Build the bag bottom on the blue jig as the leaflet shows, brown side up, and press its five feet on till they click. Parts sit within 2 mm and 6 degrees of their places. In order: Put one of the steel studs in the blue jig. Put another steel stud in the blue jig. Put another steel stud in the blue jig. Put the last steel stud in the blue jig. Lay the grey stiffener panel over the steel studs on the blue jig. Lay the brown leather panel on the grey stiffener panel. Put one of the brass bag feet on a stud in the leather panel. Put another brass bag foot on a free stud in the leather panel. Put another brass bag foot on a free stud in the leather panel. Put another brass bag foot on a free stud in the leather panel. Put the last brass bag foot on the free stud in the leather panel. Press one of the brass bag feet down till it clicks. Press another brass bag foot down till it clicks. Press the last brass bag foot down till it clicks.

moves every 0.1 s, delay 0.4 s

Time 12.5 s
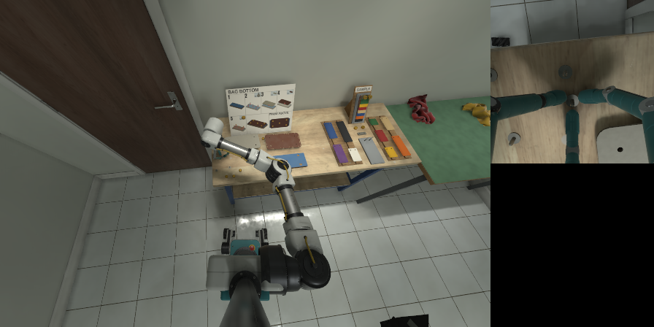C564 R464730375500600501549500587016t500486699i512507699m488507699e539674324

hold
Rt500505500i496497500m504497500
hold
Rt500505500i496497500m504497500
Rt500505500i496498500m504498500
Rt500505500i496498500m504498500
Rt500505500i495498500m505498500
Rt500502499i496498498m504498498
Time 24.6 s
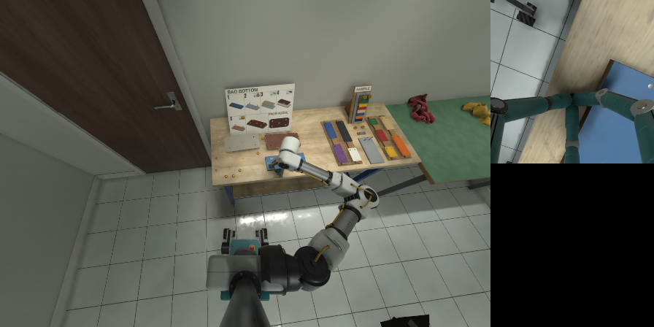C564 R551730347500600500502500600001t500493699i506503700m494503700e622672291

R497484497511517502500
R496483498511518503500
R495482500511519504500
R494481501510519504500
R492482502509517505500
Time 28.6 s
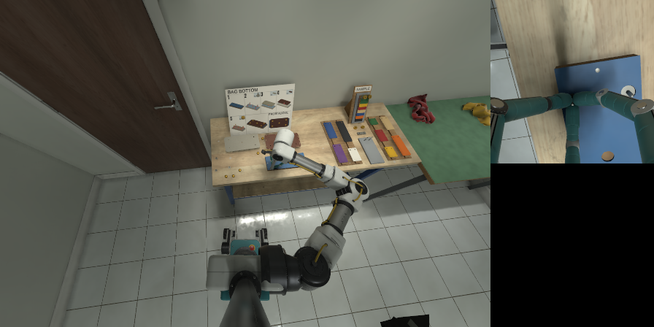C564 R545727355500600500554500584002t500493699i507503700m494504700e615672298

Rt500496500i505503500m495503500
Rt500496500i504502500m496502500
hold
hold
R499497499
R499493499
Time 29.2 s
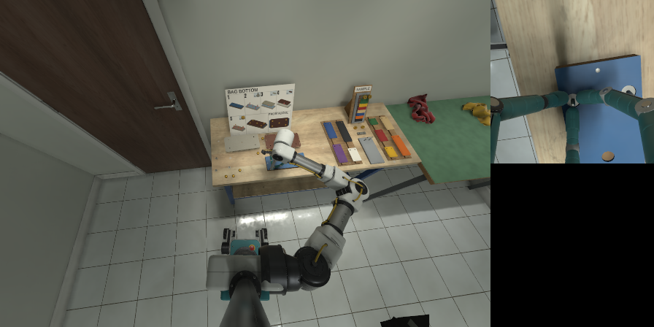C564 R545727355500600500554500584010t500489699i510506700m490506700e615672298

R497486499502500500500
R493478498504500500500i499500500
R481474495507499501500
R464473492511499503500
R448478489515499505500
R437485486518499506500e486504512
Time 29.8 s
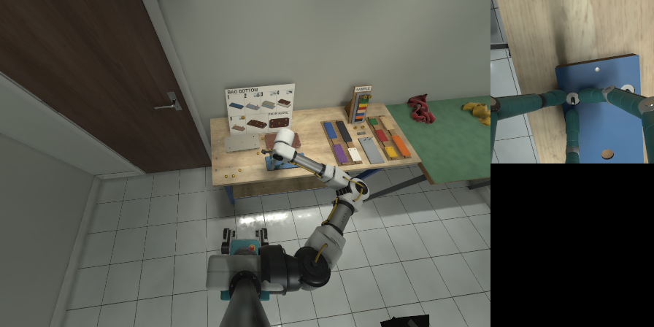C564 R545726355500600500554500584016t500486699i513507700m488507700e615672299

R432492485520498507500
R431496485519498508500
R430498485517497509500
R429498486514497510500
R431499487511497509500
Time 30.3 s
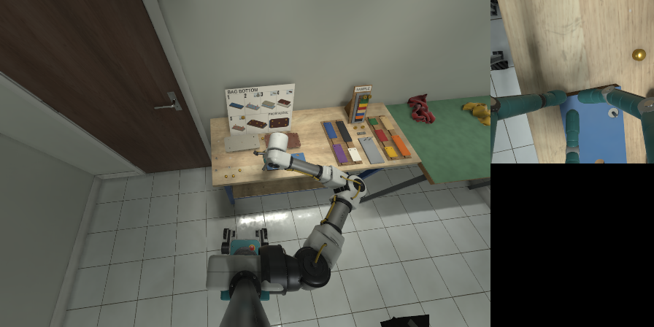C564 R530716353495598517554488584016t500486699i512507700m488507700e611671302

R435499489508498509500
R444499490506498508500e468514513
R455499492505498507500e477511508
R469499494504499506500e486507504
R483499496e494505501
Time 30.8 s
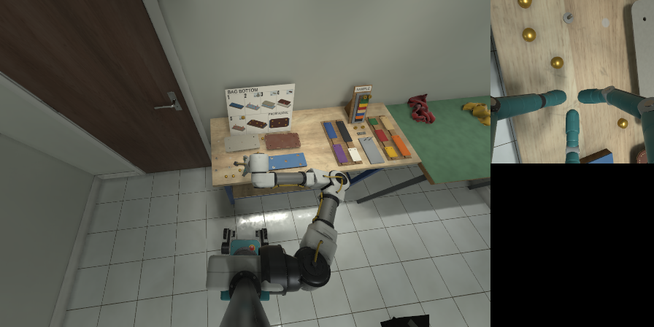C564 R501715350484591538553475581016t500486699i512507700m488507700e598677310

hold
hold
hold
hold
R496502503498500498500
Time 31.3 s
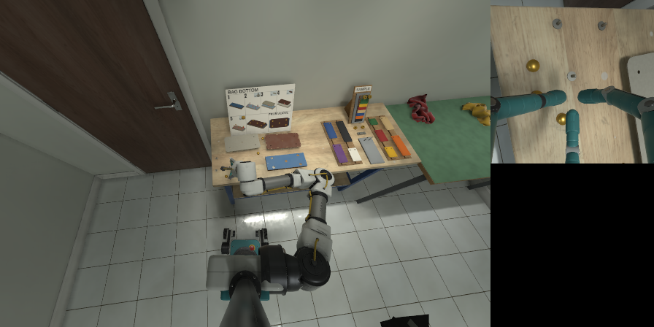C564 R485715348475587544553475581016t500486699i512507700m488507700e588681315

R493506509496500497500
R488511515492500495500
R485515520489500493500
R484517521486499492500
R484517520484500491500
R486517517483500490500
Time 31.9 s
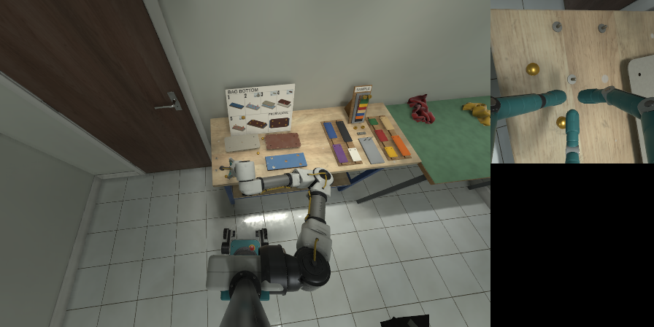C564 R483715349476587543553475581016t500486699i512507700m488507700e586681315

R488516514483500489500
R491514510484500490500
R494512506485500491500e473484509
R496510503487500493500e480481508
R498507501490500494500e486481506
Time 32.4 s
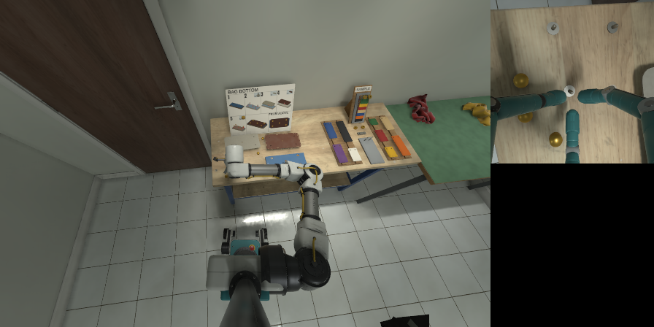C564 R478723356486596524551486585016t500486699i512507700m488507700e574679320

R499506500493500496500e490489504
R499504500
hold
R499500499
hold
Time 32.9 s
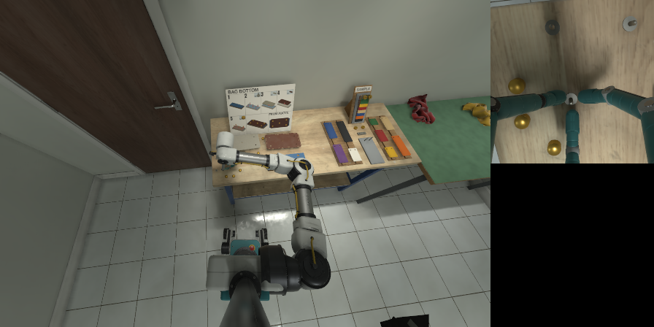C564 R477729357498600504550498587016t500486699i512507700m488507700e563672324

hold
Rt500504501i495497500m505497500
hold
Rt500505500i495497500m505497500
Rt500507500i495497500m505497500
Ri495497500m505497500
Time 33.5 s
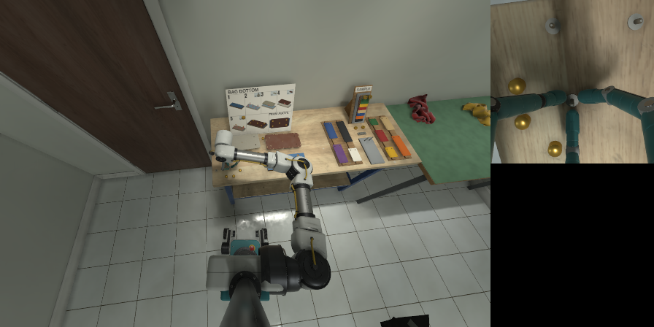C564 R477730357500600500550500587015t500486699i512507700m488507700e562671324

Rt500502499i498499499m502498499
Rt500504497i493496496m506496496
hold
R499497499i494497497m506497497
R499493499i495497498
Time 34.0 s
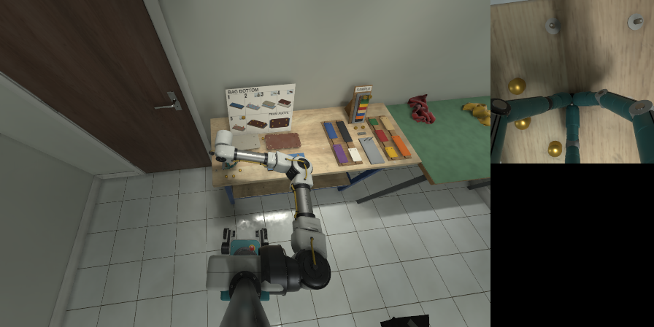C564 R477730357500600500550500587002t500493701i506504701m494504701e562671324

R502486499502500501500
R506477498504501501500
R519472498507502502500
R538471497511503502500
R555477497514504503500
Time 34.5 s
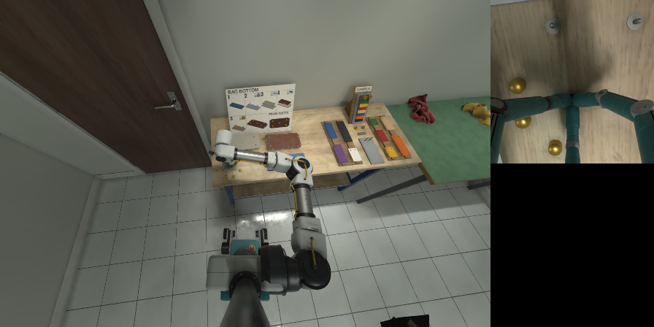C564 R477729357500600500550500587001t500492699i505503699m494504699e562671324

R567484496517505504500
R572491496518506504500e580504468
R573495496518506504500e582506460
R573497496517507504500e578506454
R572498496515507503500m505496498e573506449
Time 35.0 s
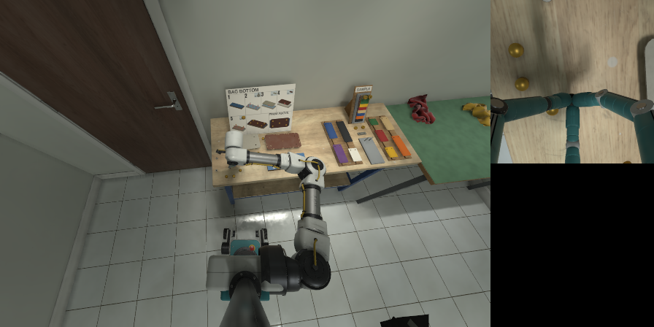C564 R490719357497599514553490584001t500492699i505503699m494504699e575668322

R572499497512507502500e566503446
R571498498509507500500e560499446
R572498498506507498500e552495447
R572498499504507496500e546491449
R569498500502507495500
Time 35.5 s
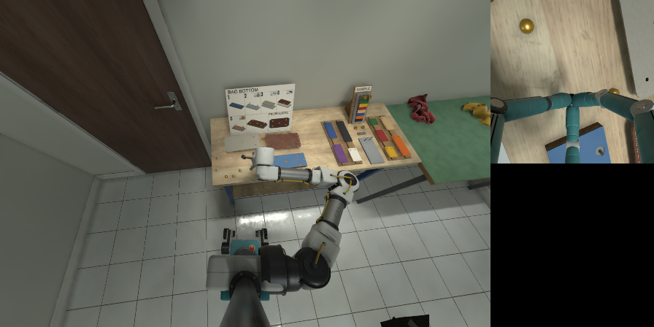C564 R517717358493593536561475575001t500492699i505503699m494504699e607670306

R566498500501506495500
R558497500500505495500
R546497499500504496500
R532498499500503497500
hold
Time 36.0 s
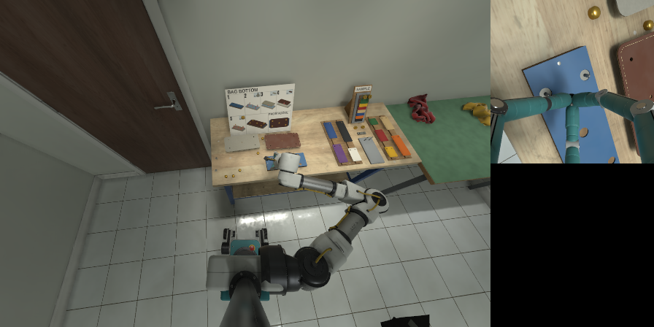C564 R549717358500589545568466566001t500492699i505503699m494504699e627668286

hold
hold
hold
hold
R499504507498500502500
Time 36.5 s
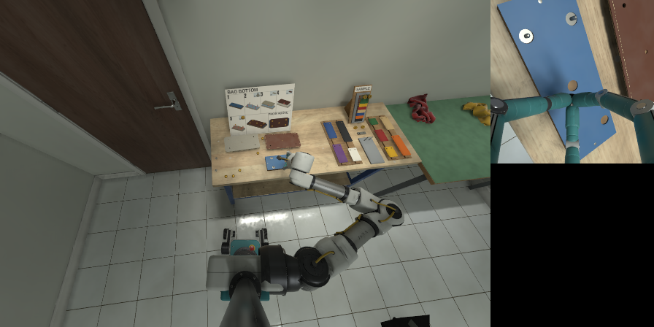C564 R565716358506589545569464563001t500492699i505503699m494504699e634666274

R500511514495499504500
R501516519491499507500
R501517519489498509500
R501515514489498510500
R500512508491498508500
R500508503494499505500
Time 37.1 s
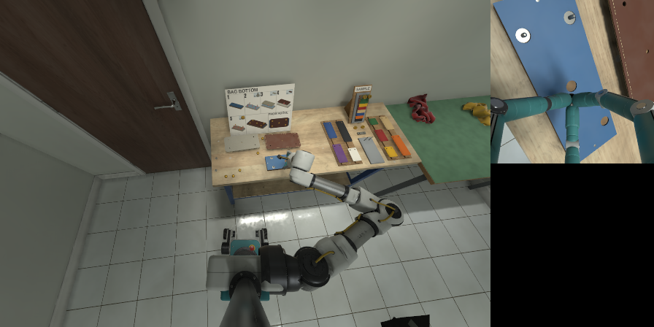C564 R565718360504590543570466563001t500492699i505503699m494504699e634666275

R499504500495500502500
R499501499494500500500e496497507
R499499500490500498500
R499499501486500496500
R497500503483500495500
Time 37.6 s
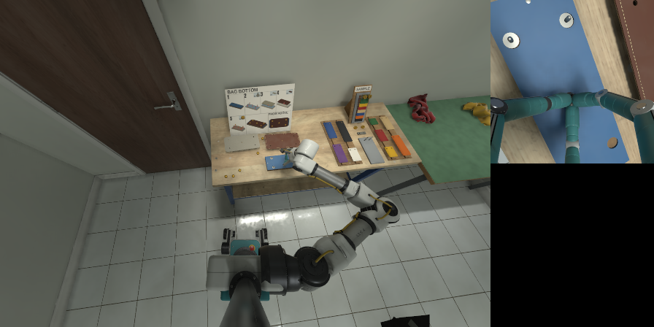C564 R565725365493595530571483569001t500492699i505503699m494504699e633667277

R496500505482500494500
R496500506483500495500
R497500504488500496500
hold
hold
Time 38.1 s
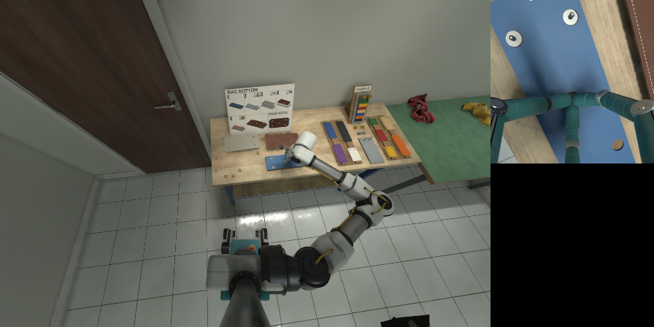C564 R565726365495599516571492570001t500493699i506503699m494504699e628666284

hold
hold
Rt500503499i496497498m504498498
Rt500501500i499499500m501499500
Rt500499500i501500500m499500500
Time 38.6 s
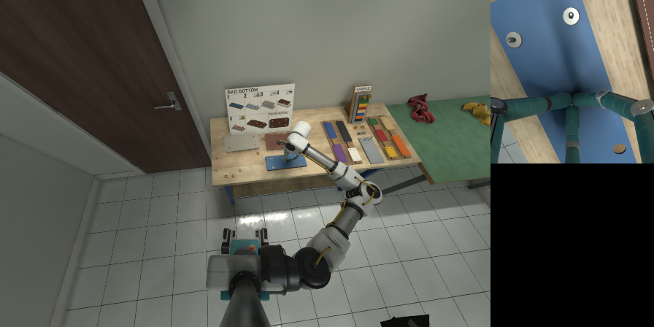C564 R565726365500600500570500571001t500493699i506503699m494504699e621665293

Rt500499500i501501500m499501500
Rt500498500i502501500m498501500
Rt500497500i502501500m498501500
Rt500495500i505503500m496502500
Rm496502500
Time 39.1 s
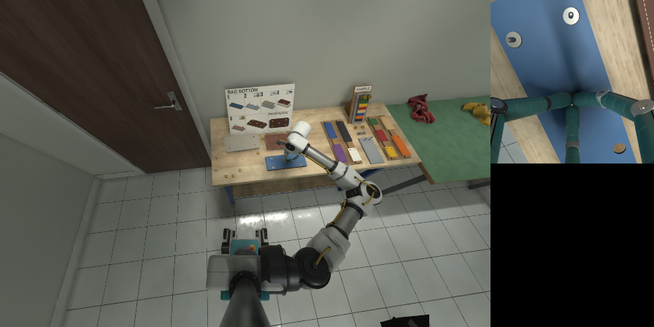C564 R565726365500600500570500571003t500492699i506504700m493504700e621665293

hold
hold
R499498499
R499494499
R498489499501499500500
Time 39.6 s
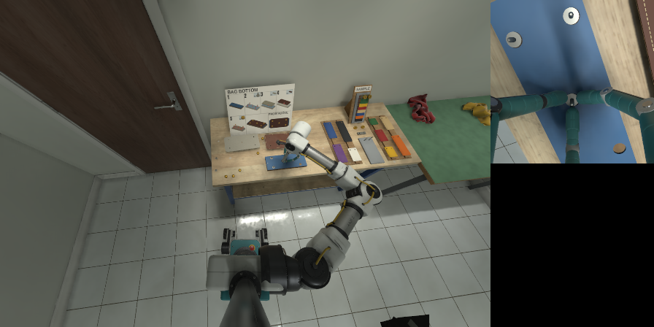C564 R565726365500600500570500571013t500487699i511507700m489507699e621665293

R494481497503498500500
R486475495506498501500
R469473490509497502500e503492498
R451475485513496503500e501495500
R438483481516495504500e497501503
R430490479518494504500e495508505
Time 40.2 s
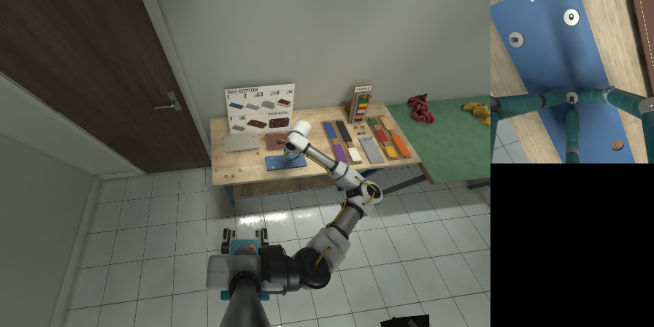C564 R565725365500600501570499571015t500486699i512507700m488507700e621664293

R428495478519492504500e490512509
R427498478519491504500e484515514
R427499478517491504500e477515519
R427499479514490503500
R427499480511490503500
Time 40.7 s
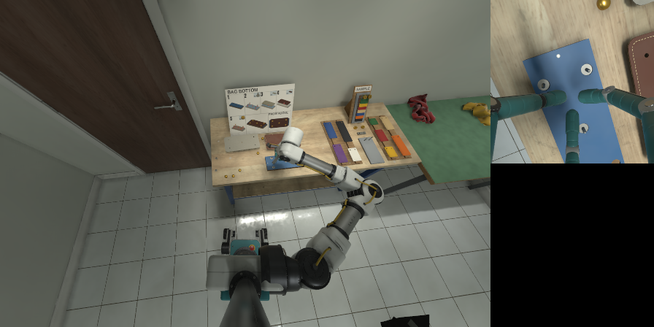C564 R549716362497598517567489574016t500486699i512507700m488507700e621663294

R427499480509489504500
R428499481506490505500e459512526
R428499481504490505500e458511525
R428499482503490505500e455509524
R428499482502491506500e453510522
